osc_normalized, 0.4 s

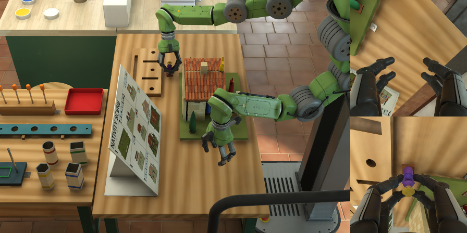R 598 -272 46, -6 30 -95, -98 -19 0, 15, tips 18 -16 146, 18 15 145, -18 8 143, -18 -8 143. L 430 285 125, 0 1 -100, -57 82 1, 60, tips 19 38 147, 18 -38 147, -18 -38 146, -18 37 146. Base. Camera 594 1335 1383, -1 -70 -71, -100 1 1

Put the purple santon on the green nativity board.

[-0.002, -0.003, 0.131, 0.000, 0.000, 0.000, 0.99, 0.000, 0.000, 0.000, 0.000, 0.000, 0.000, 0.000, 0.000, 0.000, 0.000, 0.000, 0.000, 0.000, 0.000, 0.000, 0.000, 0.000, 0.000, 0.05, 0.000, 0.000, 0.000, 0.000, 0.000, 0.000, 0.000, 0.000, 0.000, 0.000, 0.000, 0.000, 0.000, 0.000, 0.000]
